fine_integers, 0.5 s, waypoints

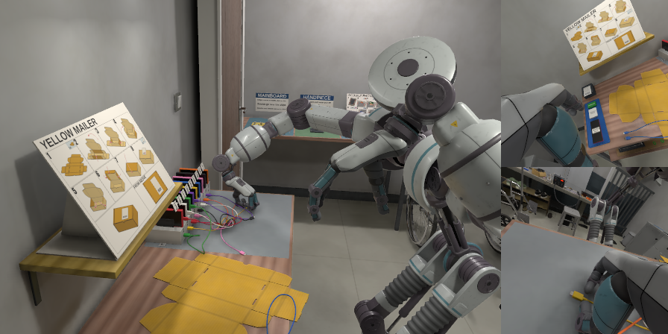R 581 -513 0, -6 -8 -99, -79 62 0, 6, tips 24 39 133, 26 77 135, 9 54 93. L 458 449 479, 0 0 -100, -100 0 0, 119, tips 21 14 152, 30 -130 154, 6 -130 154. Base. Camera 730 1137 825, -9 -93 -35, -100 9 2
58122,-51323,8,13344,-27400,657,612,2387,3934,13336,2630,7723,13514,869,5450,9268,45819,44926,47870,-22260,22160,10,11900,2136,1355,15193,2992,-12960,15360,576,-13012,15448,0,0,0

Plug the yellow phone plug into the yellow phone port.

58109,-51263,-619,13359,-27404,663,63,2388,4338,13329,2630,7223,13514,868,5456,9285,45790,44902,47888,-22259,22159,13,11900,2136,1352,15193,2992,-12958,15360,576,-13010,15448,3,-2,2
